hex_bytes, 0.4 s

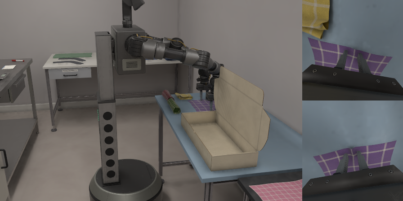R 427 762 1942, -1 100 6, -99 0 -16, 27. L 395 762 2150, 1 100 -7, 99 0 16, 31. Base. Camera 776, 0 34 94, 100 1 0

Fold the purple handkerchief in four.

8027E1800800800800D1F7FE826800800800800C8A800800800
